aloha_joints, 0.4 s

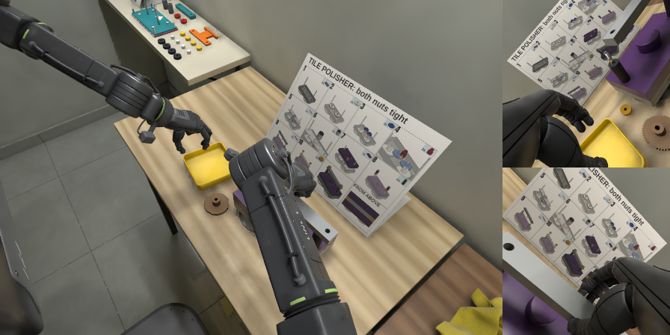R joints 39 21 -72 100 10 -79 68, 484 -12 197, -1 -1 -100, 100 5 -1, 23, tips 13 20 105, 20 55 106, 5 56 105, -9 35 47, -18 35 43. L joints 33 68 -77 119 13 -44 64, 403 241 173, 0 1 -100, -97 26 0, 40, tips 12 -13 105, 20 -65 106, 5 -66 105, -9 -34 56, -18 -33 50. Torso joints 941. Base. Camera 213 -239 724, 38 49 -79, 80 -60 0
[0.574, 1.182, -1.350, 2.078, 0.231, -0.760, 1.125, 0.49, 0.012, -0.013, 0.105, 0.020, -0.065, 0.106, 0.005, -0.066, 0.105, -0.009, -0.034, 0.056, -0.018, -0.033, 0.050, 0.688, 0.368, -1.249, 1.744, 0.175, -1.387, 1.192, 0.28, 0.013, 0.020, 0.105, 0.020, 0.055, 0.106, 0.005, 0.056, 0.105, -0.009, 0.035, 0.047, -0.018, 0.035, 0.043, 0.941, 0.000, 0.000, 0.000]

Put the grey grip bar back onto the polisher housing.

[0.573, 1.182, -1.349, 2.080, 0.230, -0.762, 1.127, 0.49, 0.012, -0.013, 0.105, 0.020, -0.065, 0.106, 0.005, -0.065, 0.105, -0.009, -0.033, 0.056, -0.017, -0.033, 0.049, 0.729, 0.275, -1.231, 1.641, 0.177, -1.416, 1.192, 0.10, 0.015, 0.041, 0.099, 0.019, 0.045, 0.103, 0.004, 0.046, 0.102, -0.009, 0.036, 0.047, -0.018, 0.035, 0.043, 0.941, 0.000, 0.000, 0.000]
